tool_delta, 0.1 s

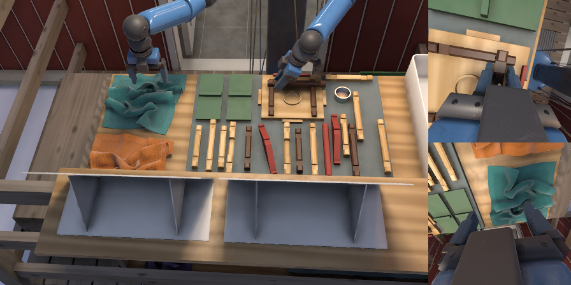R -295 1148 1057, 0 100 0, -100 0 7, 94. L 146 1309 1158, -43 90 3, 8 0 100, 29. Base. Camera 1366, -6 82 57, 100 7 0

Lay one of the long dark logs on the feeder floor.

R500500500 L500500499500500500505 B500500500
